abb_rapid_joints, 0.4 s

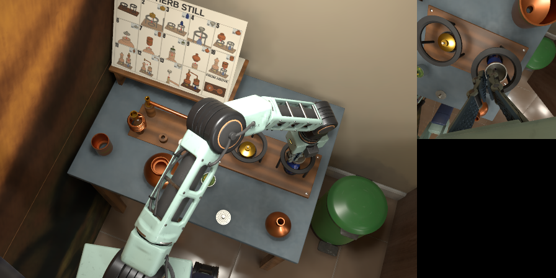R joints 19 60 -33 81 -142 -54 -88, 473 -350 143, -3 7 -100, 42 -91 -7, 4. Torso joints 416. Base. Camera -2 -159 1416, 36 6 -93, 16 -99 0
MoveAbsJ [18.7,60.2,-33.2,81.0,-141.6,-54.4,-88.1], vmax, fine, tool0;
g_MoveTo 3.9;
Set_torso [416.4];
Set_base [0.0,0.0,0.0];

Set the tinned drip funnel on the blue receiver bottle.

MoveAbsJ [19.1,61.4,-32.6,80.8,-141.0,-53.2,-88.5], vmax, fine, tool0;
g_MoveTo 0.2;
